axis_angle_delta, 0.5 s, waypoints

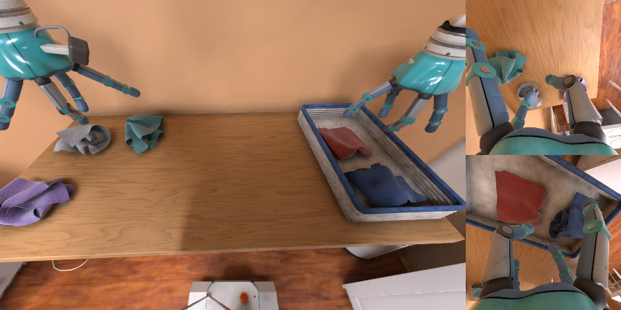R 442 -324 142, 1 0 -100, -95 32 -1, 35, tips 0 -28 123, 76 0 122, 0 20 123, -76 0 122. L 411 274 180, 0 -1 -100, -86 -50 0, 30, tips 0 13 123, 98 0 107, 0 -30 123, -99 0 106. Base. Head 0 48. Camera 155 0 354, 67 0 -74, 0 -100 0

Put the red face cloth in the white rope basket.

right position: -0.8 -0.7 -5.8; rotation: -0.15 -0.71 0.69 33.5; gripper: 3.5; thumb: 0.0 0.0 -0.1; index: 0.0 0.0 0.0; middle: 0.0 0.0 0.0; ring: -0.1 0.0 0.0
left gripper: 3.0; thumb: 0.0 0.0 0.0; index: 0.0 0.0 0.0; middle: 0.0 0.0 0.0; ring: 0.0 0.0 0.0
base: 0.0 0.0 0.0
head: 0.1 0.0
